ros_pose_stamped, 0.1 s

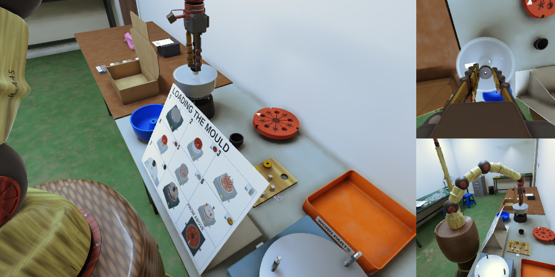R 663 374 224, -1 0 -100, -31 -95 0, 34. Base. Camera 141 -269 613, 49 54 -69, 74 -67 1
pose: {position: {x: 0.6626, y: 0.3741, z: 0.2244}, orientation: {x: 0.988, y: -0.156, z: -0.004, w: 0.000}}
gripper: {position: 0.0340}
base: {forward: 0.0000, left: 0.0000, turn_left: 0.000}

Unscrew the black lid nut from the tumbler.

pose: {position: {x: 0.6620, y: 0.3743, z: 0.2242}, orientation: {x: 1.000, y: -0.007, z: -0.001, w: 0.001}}
gripper: {position: 0.0006}
base: {forward: 0.0001, left: 0.0000, turn_left: 0.000}
